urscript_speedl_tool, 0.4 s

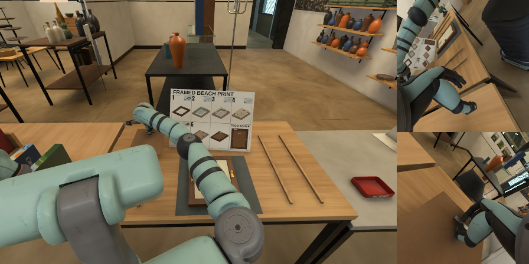R -244 570 772, 0 100 0, -2 0 100, 0, tips 14 29 91, 16 45 91, 6 38 53. L -476 535 360, -17 98 6, -92 -14 -35, 45, tips 12 -11 104, 18 -68 105, 3 -68 105. Base. Camera 632, 0 59 81, 100 -1 0

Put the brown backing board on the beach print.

speedl(in_tool([0.001, -0.066, -0.030, 0.00, -0.15, -0.08]), a=5) # right
rq_move(255) # right
set_thumb([0.000, 0.000, 0.000]) # right
set_index([0.000, 0.000, 0.000]) # right
set_middle([0.000, 0.000, 0.000]) # right
speedl(in_tool([0.000, 0.000, 0.000, 0.00, 0.00, 0.00]), a=5) # left
rq_move(112) # left
set_thumb([0.000, 0.000, 0.000]) # left
set_index([0.000, 0.000, 0.000]) # left
set_middle([0.000, 0.000, 0.000]) # left
set_base([0.000, 0.000, 0.000])
